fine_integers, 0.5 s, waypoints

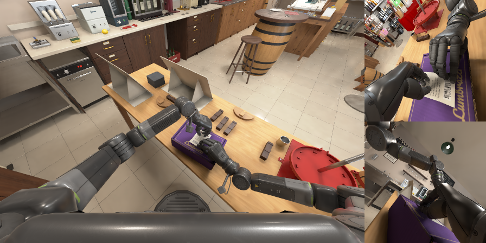R 349 -93 906, 63 59 -50, 37 34 87, 0, tips 16 41 124, 22 52 126, 5 52 124, -13 51 121, -28 49 109. L 423 -109 902, 1 4 -100, -1 100 4, 9, tips 15 -37 124, 22 -65 128, 4 -58 126, -13 -58 122, -28 -59 109. Base. Head 0 52. Camera 66 -3 1464, 62 0 -78, 0 -100 0
34883,-9314,90553,9725,22192,12796,0,1610,4100,12434,2167,5229,12620,464,5247,12364,-1260,5055,12056,-2774,4922,10948,42331,-10870,90227,-232,31354,574,918,1529,-3689,12424,2152,-6455,12770,413,-5758,12606,-1266,-5762,12196,-2769,-5921,10926,0,0,0,2,9001

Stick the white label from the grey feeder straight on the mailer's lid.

34843,-9359,90589,9718,22202,12773,0,1681,5395,11947,2081,4549,12393,465,5172,12330,-1260,5155,12056,-2765,4919,10948,42152,-9917,89347,-258,31397,846,373,1517,-3674,12407,2092,-5425,12464,413,-5658,12506,-1267,-5756,12198,-2778,-5933,10928,8,13,5,8,8994
